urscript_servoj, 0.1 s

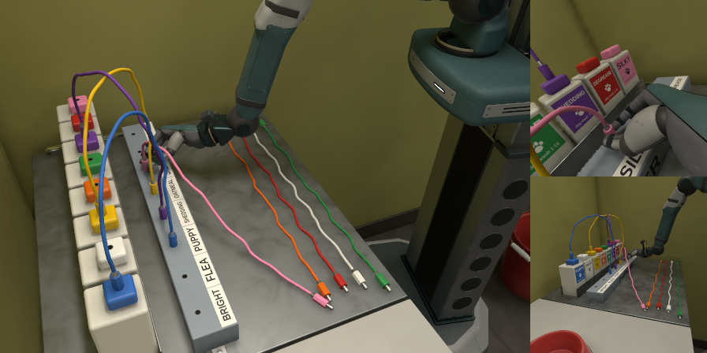R joints 4 75 88 -53 75, 757 -12 73, 73 53 -42, 58 -82 -2, 5, tips 16 32 125, 16 58 126, 7 45 62. Torso joints 742. Base. Camera 636 862 726, -13 -76 -64, -99 16 1
servoj([0.0693, 1.3045, 1.5436, -0.9221, 1.3172])
rq_move(243)
set_thumb([0.016, 0.032, 0.125])
set_index([0.016, 0.058, 0.126])
set_middle([0.007, 0.045, 0.062])
set_torso([0.742])
set_base([0.000, 0.000, 0.0000])

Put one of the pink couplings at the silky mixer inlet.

servoj([0.0692, 1.3057, 1.5421, -0.9215, 1.3171])
rq_move(230)
set_thumb([0.016, 0.028, 0.124])
set_index([0.015, 0.062, 0.125])
set_middle([0.007, 0.045, 0.063])
